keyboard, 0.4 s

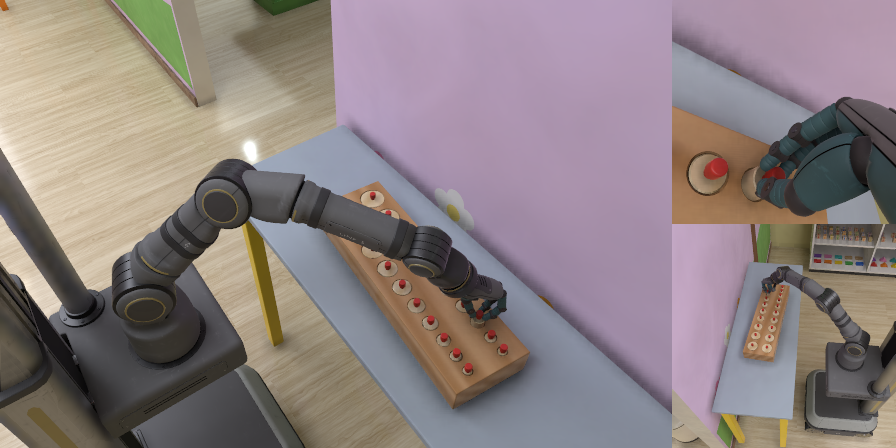R 220 849 559, 1 100 -2, 100 -1 3, 6, tips 13 28 104, 20 45 105, 5 48 105. Base. Camera 939, -3 74 68, 100 4 0

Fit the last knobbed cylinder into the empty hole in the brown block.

> f8 x6
